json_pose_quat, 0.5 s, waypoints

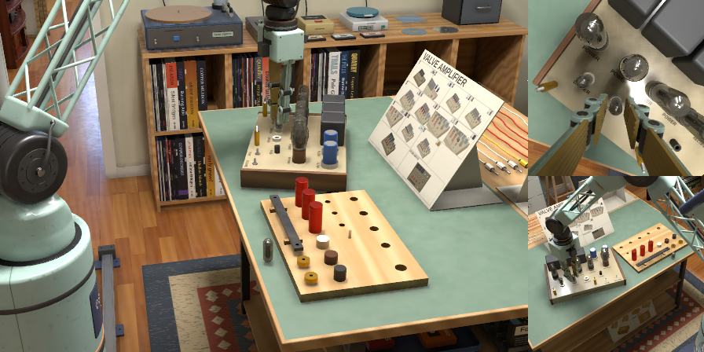R 662 463 107, 0 0 -100, 24 -97 0, 29. Camera 233 -1270 809, 19 87 -45, 98 -22 0
{"arm": {"position": [0.662, 0.463, 0.107], "rotation": [0.000, -0.993, -0.119, 0.002], "gripper": 0.029}}

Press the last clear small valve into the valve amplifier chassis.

{"arm": {"position": [0.659, 0.450, 0.199], "rotation": [0.000, -0.993, -0.120, 0.001]}}
